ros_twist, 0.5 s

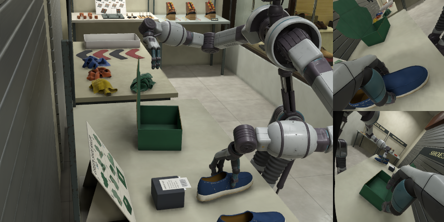R 621 -308 311, -3 22 -97, -14 96 22, 43, tips 21 26 153, 30 90 154, 5 89 155. L 346 516 62, -5 7 -100, -53 85 9, 56, tips 22 -21 153, 29 -96 154, 5 -98 154. Base. Camera 693 1938 945, -6 -92 -38, -100 5 3

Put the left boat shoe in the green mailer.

right_twist: {linear: {x: 0.000, y: 0.000, z: 0.000}, angular: {x: 0.00, y: 0.00, z: 0.00}}
right_gripper: {position: 0.044}
right_thumb: {thumb_x: 0.000, thumb_y: 0.000, thumb_z: 0.000}
right_index: {index_x: 0.000, index_y: 0.000, index_z: 0.000}
right_middle: {middle_x: 0.000, middle_y: 0.000, middle_z: 0.000}
left_twist: {linear: {x: 0.031, y: -0.072, z: 0.179}, angular: {x: -0.04, y: -0.02, z: 0.15}}
left_gripper: {position: 0.041}
left_thumb: {thumb_x: 0.000, thumb_y: 0.000, thumb_z: 0.000}
left_index: {index_x: 0.000, index_y: 0.000, index_z: 0.000}
left_middle: {middle_x: 0.000, middle_y: 0.000, middle_z: 0.000}
cmd_vel: {linear: {x: 0.000, y: 0.000}, angular: {z: 0.000}}
